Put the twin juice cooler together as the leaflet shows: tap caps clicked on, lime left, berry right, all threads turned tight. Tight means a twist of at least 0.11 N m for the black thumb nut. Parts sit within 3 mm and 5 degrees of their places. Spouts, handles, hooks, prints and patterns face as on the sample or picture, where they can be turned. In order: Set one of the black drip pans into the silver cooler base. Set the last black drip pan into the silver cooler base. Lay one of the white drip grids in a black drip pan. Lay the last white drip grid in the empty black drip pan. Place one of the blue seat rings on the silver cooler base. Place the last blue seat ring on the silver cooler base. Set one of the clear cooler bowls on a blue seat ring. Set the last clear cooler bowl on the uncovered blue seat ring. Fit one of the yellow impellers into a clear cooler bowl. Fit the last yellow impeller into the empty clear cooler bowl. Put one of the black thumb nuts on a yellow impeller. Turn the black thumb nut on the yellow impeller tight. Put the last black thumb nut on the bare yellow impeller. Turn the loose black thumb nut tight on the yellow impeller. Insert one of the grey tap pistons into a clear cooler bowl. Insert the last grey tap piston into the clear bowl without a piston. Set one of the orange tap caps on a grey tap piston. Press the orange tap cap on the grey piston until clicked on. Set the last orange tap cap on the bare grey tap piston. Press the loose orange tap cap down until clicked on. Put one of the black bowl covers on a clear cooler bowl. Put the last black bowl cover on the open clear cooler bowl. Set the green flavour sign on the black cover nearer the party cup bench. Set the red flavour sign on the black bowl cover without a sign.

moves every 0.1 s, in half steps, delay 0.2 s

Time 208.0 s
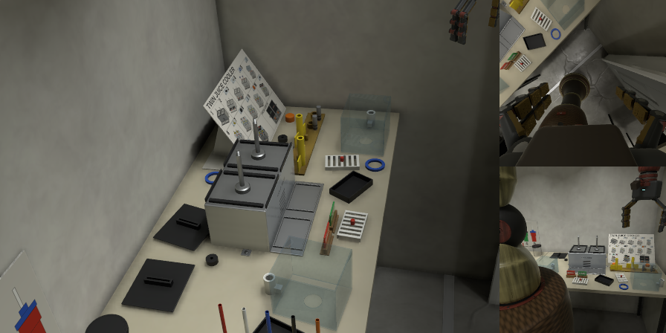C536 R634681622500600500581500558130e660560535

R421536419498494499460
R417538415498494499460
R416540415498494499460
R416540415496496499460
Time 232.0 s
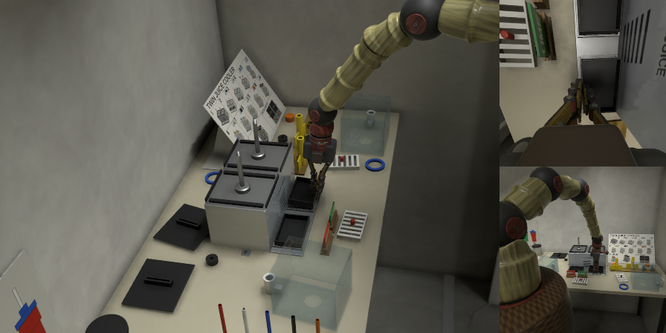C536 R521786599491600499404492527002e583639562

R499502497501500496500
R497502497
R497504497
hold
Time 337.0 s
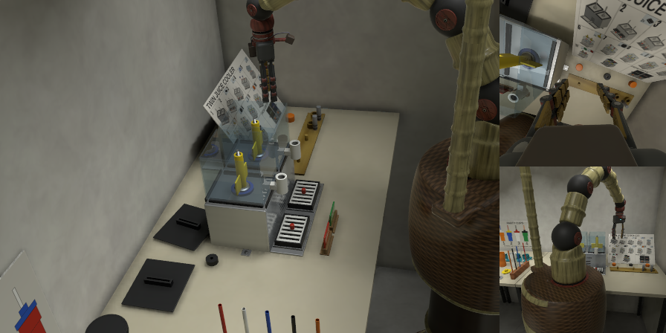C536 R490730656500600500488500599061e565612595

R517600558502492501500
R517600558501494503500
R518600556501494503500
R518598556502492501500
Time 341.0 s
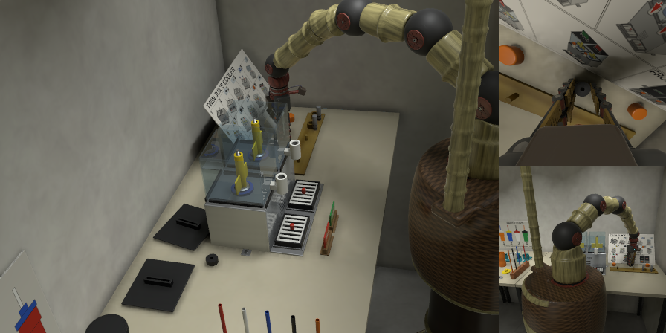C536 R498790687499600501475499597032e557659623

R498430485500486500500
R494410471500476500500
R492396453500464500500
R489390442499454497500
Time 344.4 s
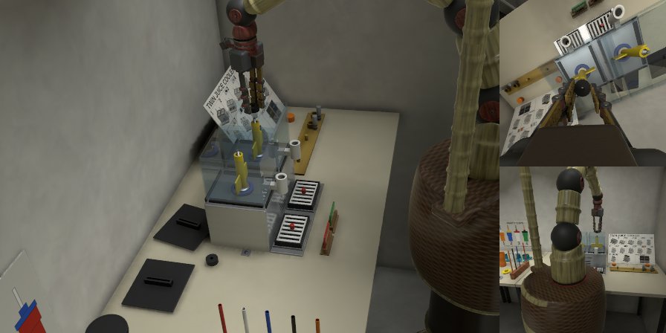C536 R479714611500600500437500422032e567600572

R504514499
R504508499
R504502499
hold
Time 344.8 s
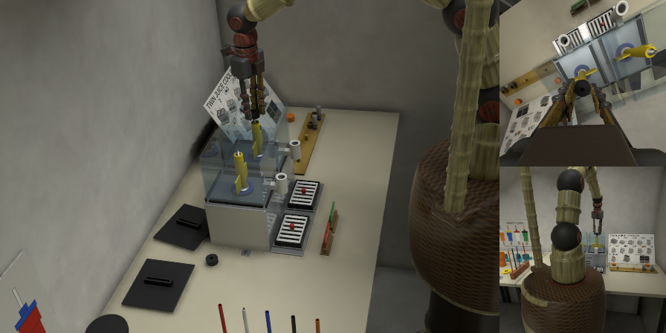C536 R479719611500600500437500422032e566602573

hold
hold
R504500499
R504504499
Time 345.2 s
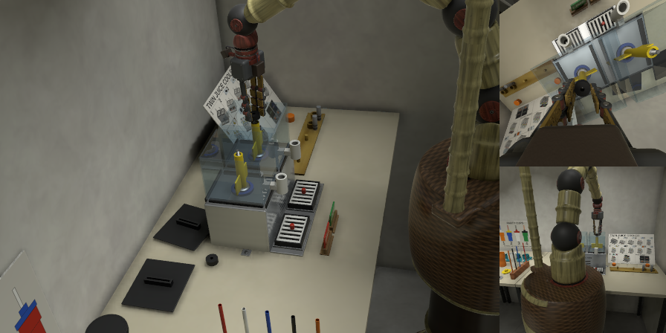C536 R479719611500600500437500422032e565602573

R504506499
R502504501500506500500
R504500501500534500500
R504500501500566500500
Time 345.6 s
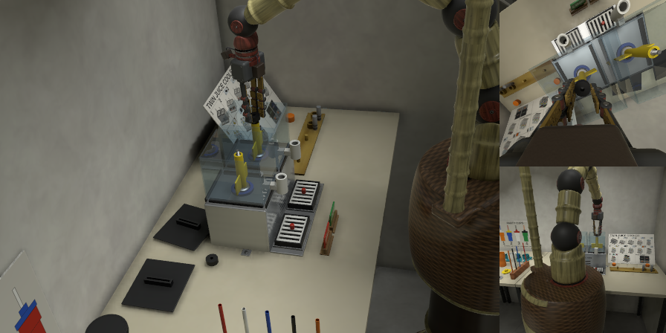C536 R479720611500600500437500422033e565602573

R504500501500592500500
R504500501500608500500
R504500501501614498500
R504500501501616498500
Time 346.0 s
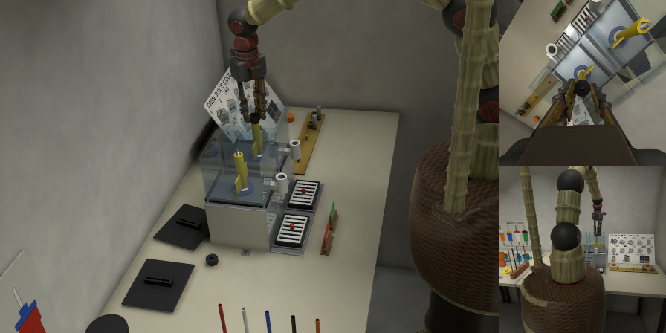C536 R479721611500600499410500457032e565603573

R506500500500616500500
R506500500500616500500
R504500499501616498500
R504500499501616498500
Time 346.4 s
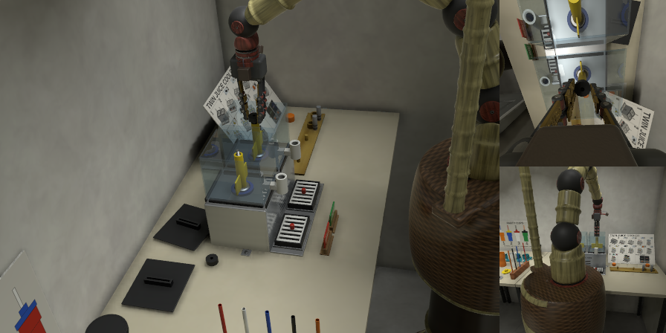C536 R479721611499600500409499541032e565602573

R504500499500616500500
R504500499500616500500
R504500499498616499500
R504500499498614499500
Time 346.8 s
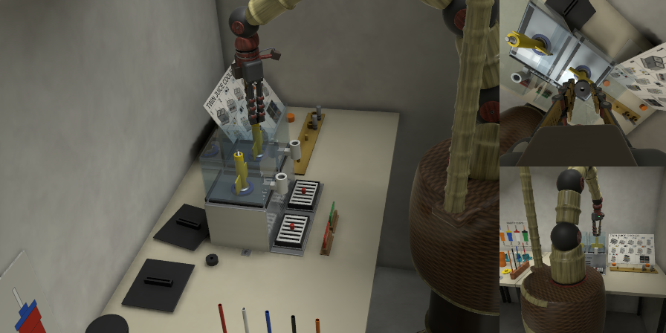C536 R480721611499600500473500596032e565602573

R503500499500614500500
R503500499500616500500
R503500499500616500500
R503500499500616500500
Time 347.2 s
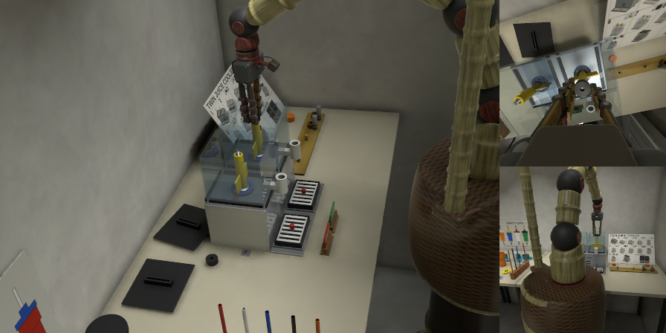C536 R480721611500600500556500583032e565602573

R503500499500616500500
R503500499500616500500
R502500501500616500500
R502500501500616500500
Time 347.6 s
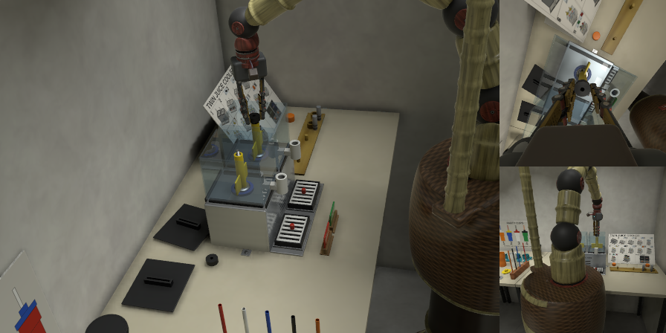C536 R480721611500600500599500511032e565602573

R502500501500616500500
R502500501500616500500
R502500501500616500500
R502500501500612500510
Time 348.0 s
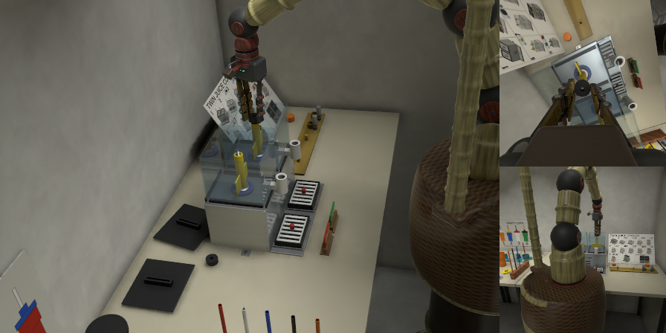C536 R479721610500600500572500431032e565603573

R502500501498600499500
R504500501498584499500
R504500501500550500500
R503496499500512500500
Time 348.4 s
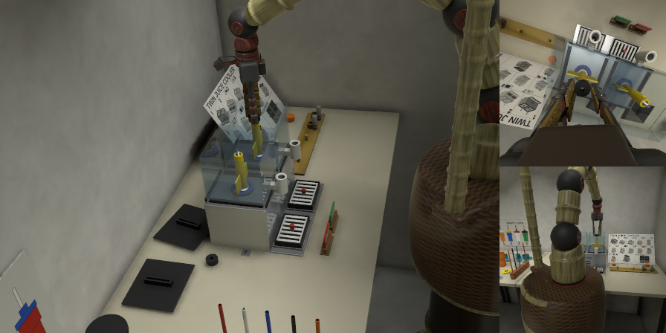C536 R479721611500600500507500400032e565603573

R503494497500470500500
R505494497500436500500
R504496499499412502500
R504496499499398502500
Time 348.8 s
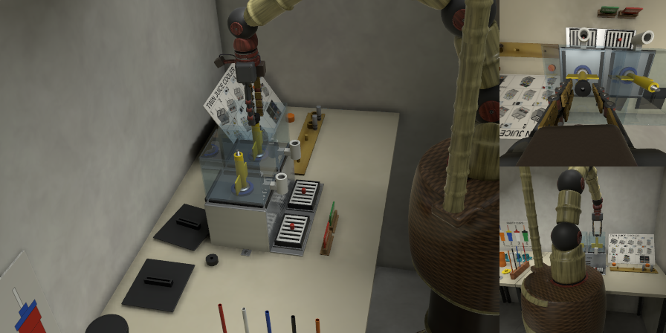C536 R479722611500600500486500401043e565603573

R504496499499394502500
R504496499500392500500
R504496499502392501500
R503496499499392502500
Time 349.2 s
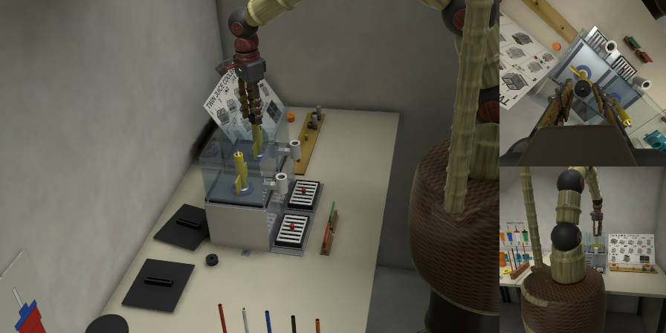C536 R479722611500600499556500417043e565603573

R504496499499392502500
R504498501500392500500
R504498499500392500500
R504496499500392500500
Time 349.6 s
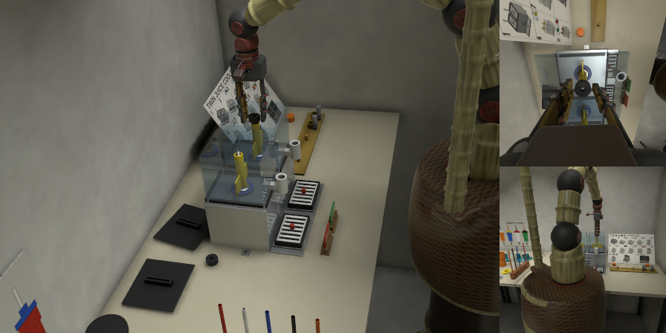C536 R479722611500600500599500484043e565602573

R504496499500394500500
R504496499499394502500
R502496501499392502500
R504496501500392500500
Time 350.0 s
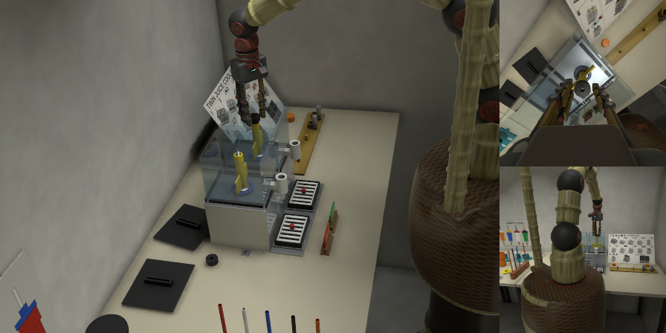C536 R480722611500600500579500561043e565603573

R504498499500392500500
R503496499499392502500
R502496501501392503500
R504496501502392501500
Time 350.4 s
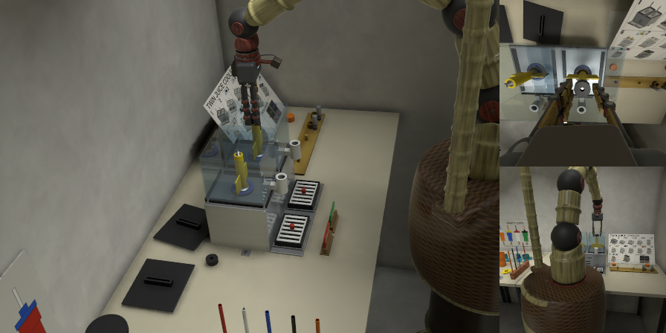C536 R480722611500600500509500600043e565603573

R504496499500392500500
R503496499500392500500
R503496499499392502500
R503496499499392502500
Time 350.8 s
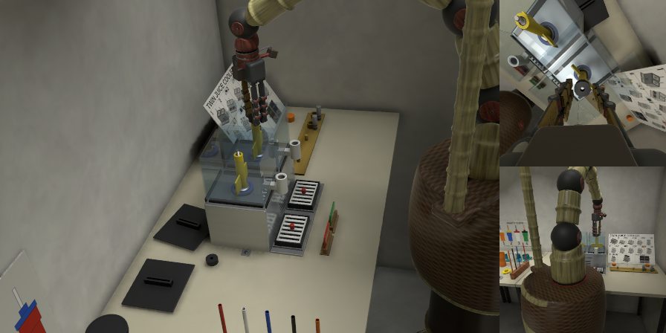C536 R480722611500600500433500574043e565603573

R503496499500394500500
R503496499500394500500
R503496499499392502500
R503496499499394502485
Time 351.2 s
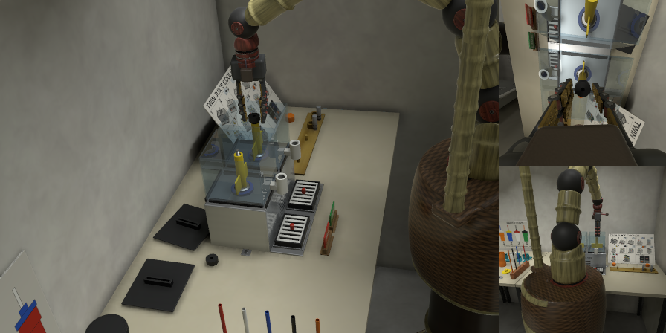C536 R479722611500600500400500502043e565603573

R504496499499406502500
R504496499500424500500
R504496499502456501500
R503496499500484500500
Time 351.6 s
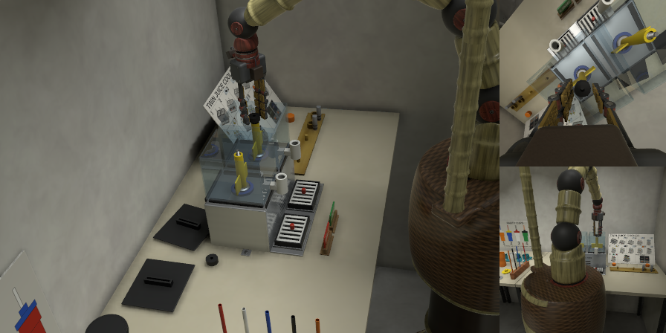C536 R479722611500600499422500438043e565603573

hold
hold
hold
R504498501501500503492
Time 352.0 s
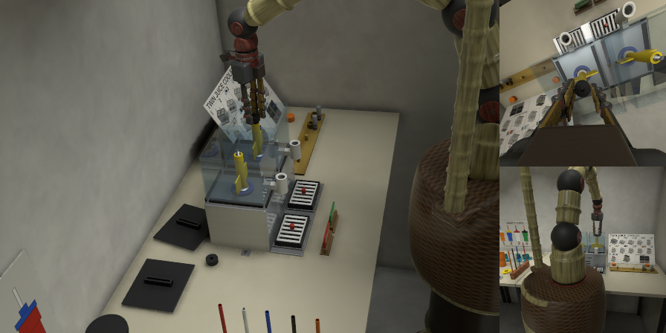C536 R479722611501600499442500418034e565603573

hold
R504498501500500500504
hold
hold
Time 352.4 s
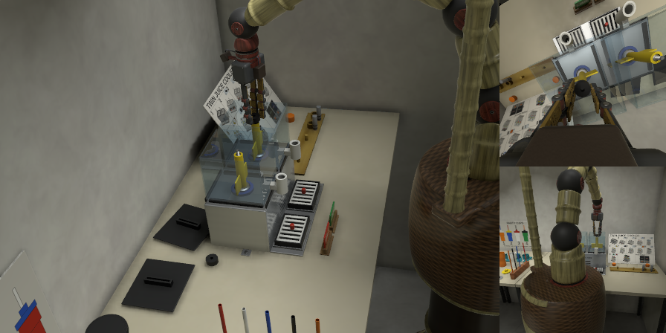C536 R479722611500600500442500418033e565603573

R504498501500532500500
R504498501500566500500
R504498501500590500500
R504498501500602500500
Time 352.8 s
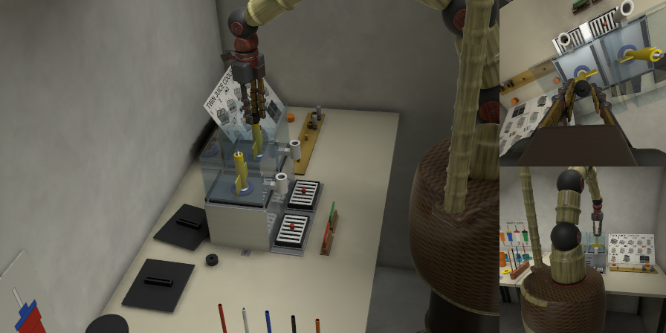C536 R479722611500600500435500424033e565603573

R504498501500608500500
R504498501500610500500
R504498501501610498500
R504498501501610498500
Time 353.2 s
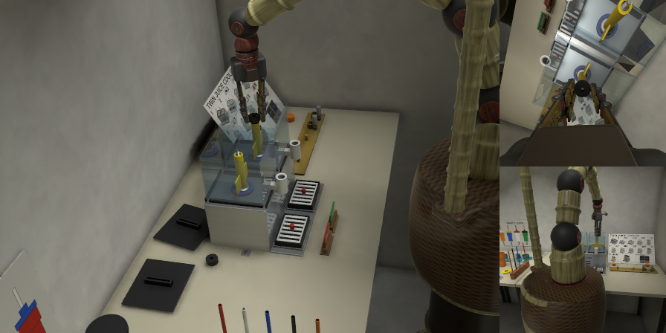C536 R479722611500600499401500487033e565603573

R504498499500610500500
R504498499500608500500
R504498499501608498500
R504498499501608498500
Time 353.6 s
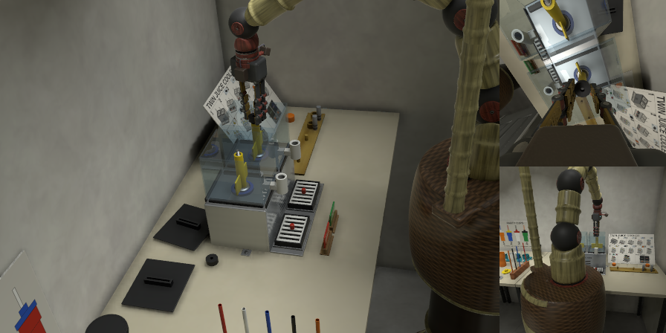C536 R479722611500600500423500564033e565603573

R504498499500608500500
R504498499500608500500
R504498499500608500500
R504498499500608500500
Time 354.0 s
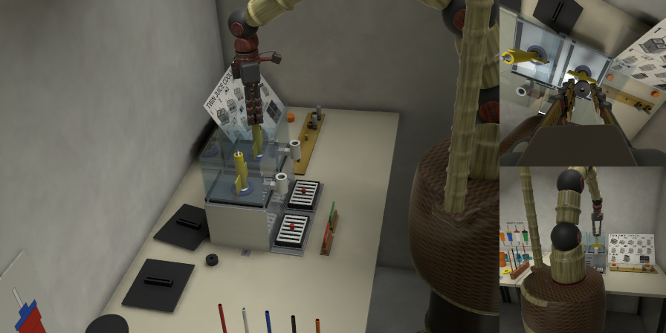C536 R479722611500600500494500600033e565603573

R504498499500608500500
R504498499500608500500
R503498499500608500500
R503498499500608500500
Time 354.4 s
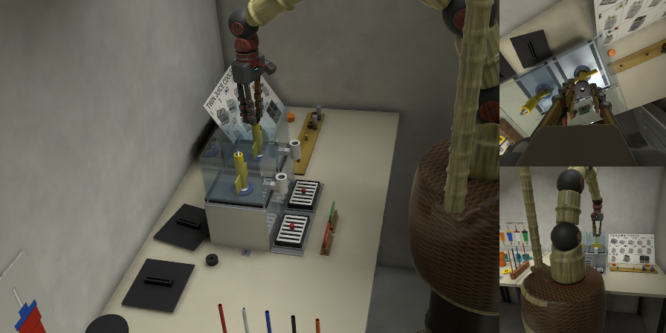C536 R479722611500600500569500572033e565603573

R503498499500608500500
R503498499500608500500
R503498499500608500500
R503498499501608498500
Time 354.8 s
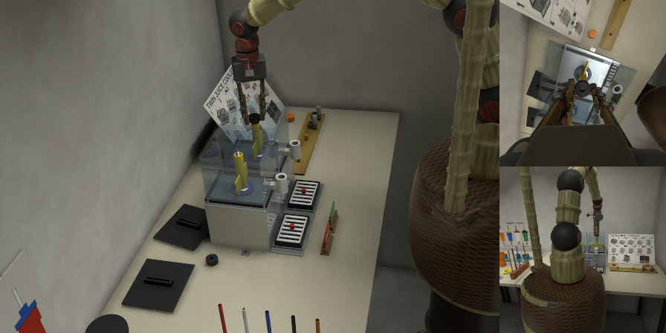C536 R480722611500600500600500499033e565603573

R502498501501608498500
R502498501500608500500
R502498501500608500500
R502498501500606500510
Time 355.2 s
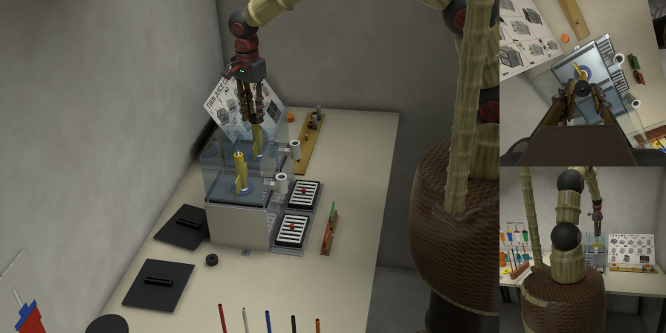C536 R479722611500600500567500426033e565603573

R502498501500594500500
R502498501500576500500
R502498501500544500500
R504496501499510502500
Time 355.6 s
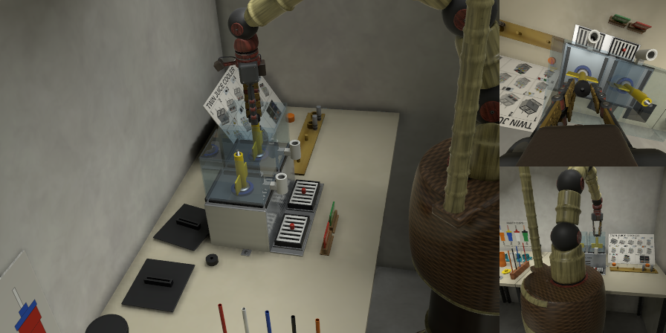C536 R479722611500600500496500400033e565603573

R504494499499468502500
R505494497500434500500
R505494497500408500500
R503496499500392500500
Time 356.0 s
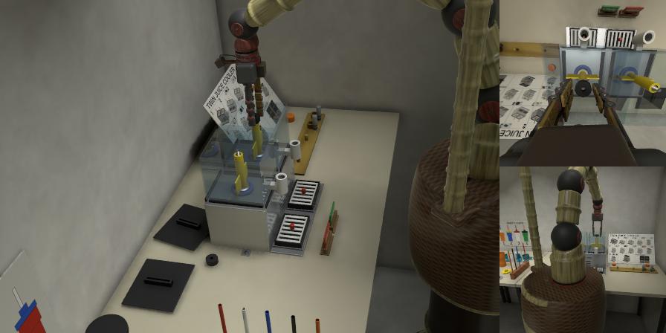C536 R479722611500600499487499401043e565603573

R503496499499388502500
R504496499499386502500
R506496502499386502500
R504496499500386500500
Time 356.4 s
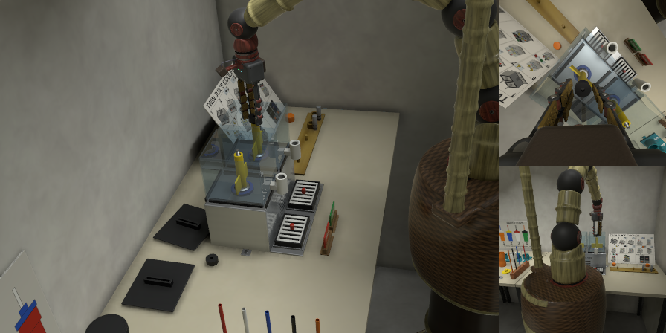C536 R479722611501600500550500414043e565603573

R504498499500386500500
R503498499499386502500
R504496499499386502500
R504494501502386501500
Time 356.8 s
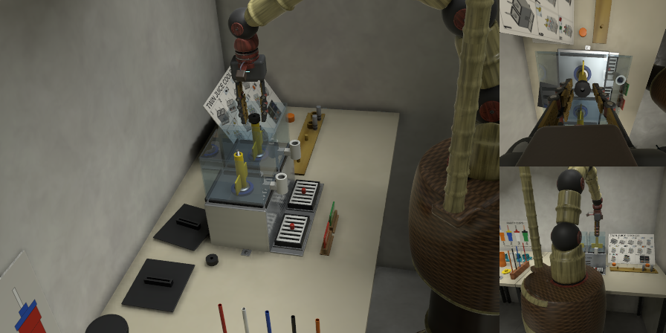C536 R479722611500600500600500493043e565603573

R504496501502386501500
R503498499500386500500
R503498499500386500500
R503496499500386500500
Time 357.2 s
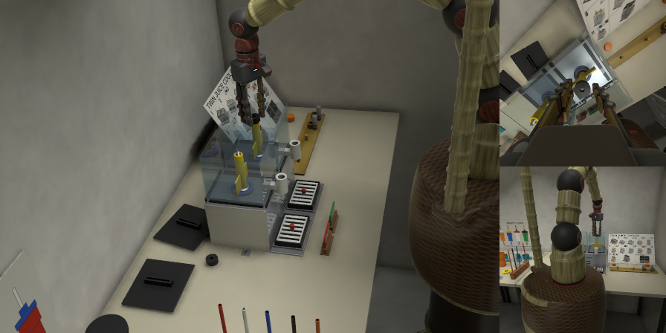C536 R479722611500600500577500564043e565603573

R504496499499386502500
R504496499499386502500
R504496499500388500500
R503496499500386500500
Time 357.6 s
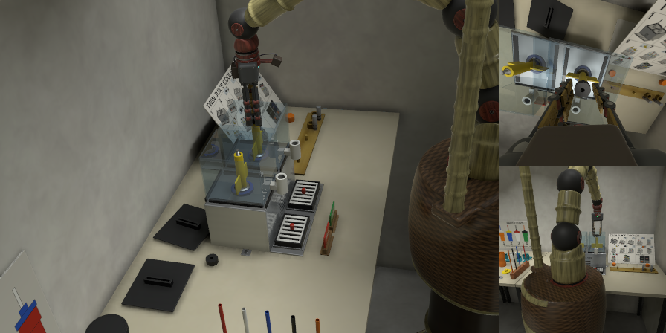C536 R479722611500600500501500600043e565603573

R502496501500386500500
R502496501499386502500
R503496499499386502500
R504496499501386503500
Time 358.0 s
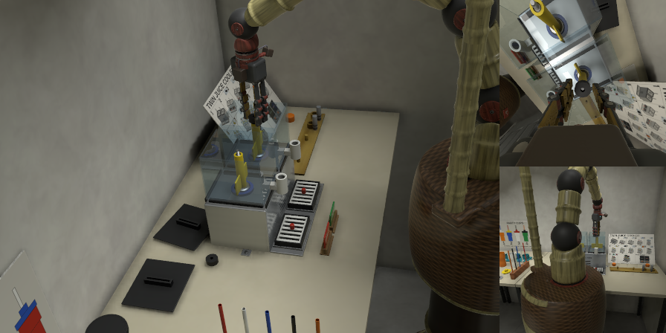C536 R479722611500600500418500558043e565603573

R504496499501386503500
R503496499500390500485
R503496499500402500500
R503496499500418500500
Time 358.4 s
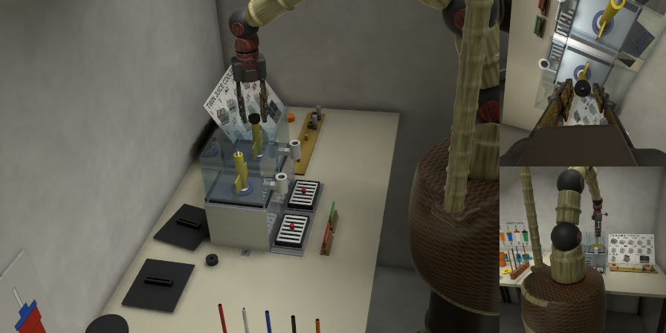C536 R479722611499600500403499475043e565603573

R504496499500452500500
hold
hold
hold
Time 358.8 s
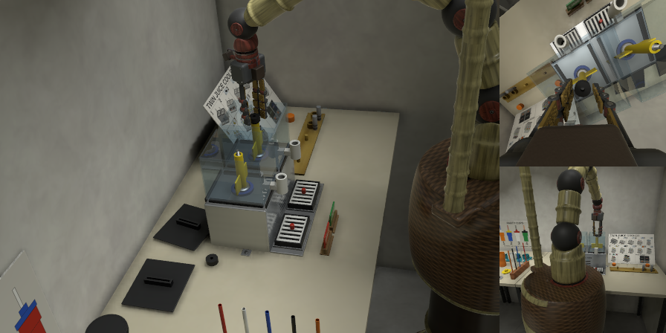C536 R479722611500600500433500425042e565603573

hold
hold
R503496499499532502492
R503496499500568500500
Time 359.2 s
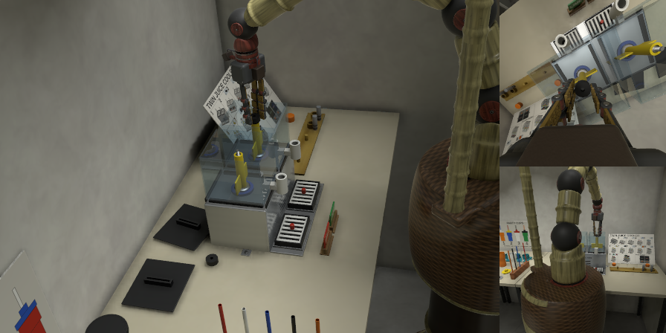C536 R479722611500600500434500425033e565603573

R503496499500592500500
R504496499500606500500
R504496499500610500500
R504496501500612500500
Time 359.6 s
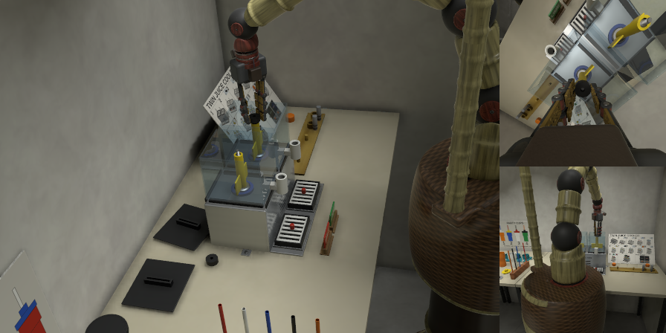C536 R479722611500600500413500451033e565603573

R502496501500612500504
R502496501500612500500
R502496501500612500500
R502496501500612500500
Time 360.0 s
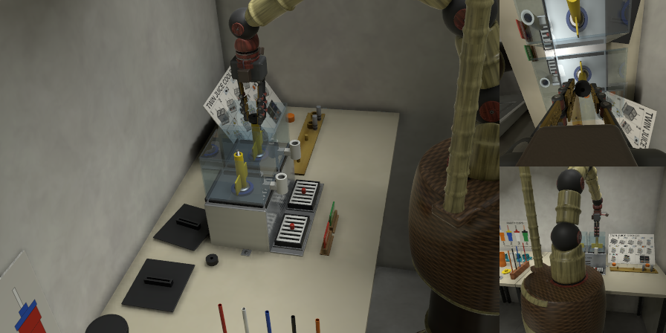C536 R479722611500600500409500542033e565603573

R504496501500612500500
R504496501500612500500
R504496501501612498500
R504496499501612498500
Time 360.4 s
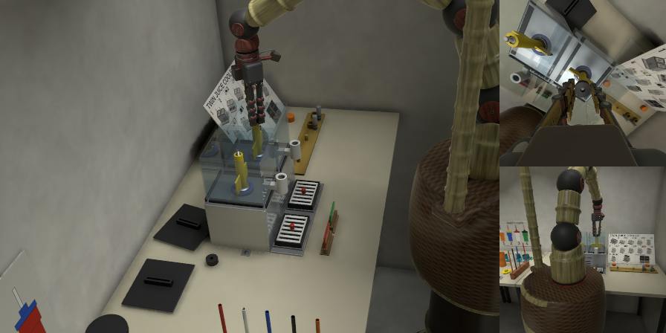C536 R479722611500600500472500596033e565603573

R504496499500612500500
R504496499500612500500
R504496499500614500500
R504496499500614500500
